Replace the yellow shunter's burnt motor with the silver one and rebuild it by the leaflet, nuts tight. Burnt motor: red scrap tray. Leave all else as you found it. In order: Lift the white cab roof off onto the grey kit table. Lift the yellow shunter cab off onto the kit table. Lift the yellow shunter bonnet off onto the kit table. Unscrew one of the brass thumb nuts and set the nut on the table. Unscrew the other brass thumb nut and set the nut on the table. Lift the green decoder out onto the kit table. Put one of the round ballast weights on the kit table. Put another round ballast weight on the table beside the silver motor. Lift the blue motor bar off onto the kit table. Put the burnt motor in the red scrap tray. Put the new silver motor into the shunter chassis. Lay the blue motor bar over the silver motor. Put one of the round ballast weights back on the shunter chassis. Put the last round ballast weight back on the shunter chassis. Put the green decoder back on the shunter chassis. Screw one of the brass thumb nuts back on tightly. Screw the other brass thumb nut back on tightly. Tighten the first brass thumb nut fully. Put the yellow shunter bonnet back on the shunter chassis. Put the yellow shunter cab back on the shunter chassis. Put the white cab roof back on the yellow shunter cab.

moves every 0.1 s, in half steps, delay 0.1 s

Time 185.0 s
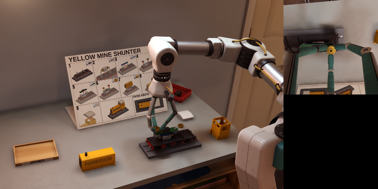C529 R525694537500600500401500513020t500485699i515509699m485509699e608629570

R499500498500500500500
hold
R499502498
R499504496
R499506496m508496498
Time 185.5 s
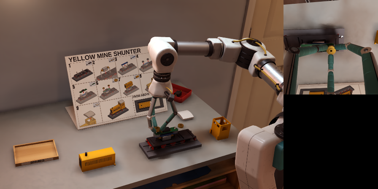C529 R525694538500600500401500513020t500485699i515509699m485509699e608629570

R501506496
R501504496
hold
R499500498
hold
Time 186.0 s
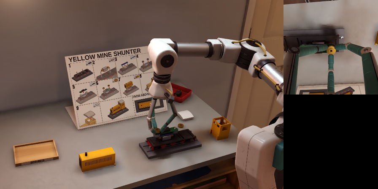C529 R526695537500600500401500513020t500485699i515509699m485509699e608630570

hold
R499500498
R499502498
R499504496
R499504496500508500500
R499502496500544500500
R499500496500588500500e504492501
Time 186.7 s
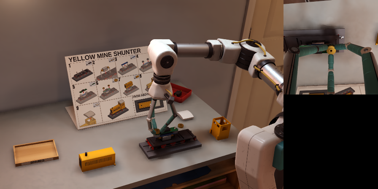C529 R526696537500600500401500514020t500485699i515509699m485509699e608630570

R499500496500622500500
R499500498500640500500
R499500498500646500500
R499500498500648500500i491496497m507495497e506482498
R499500498500648500500
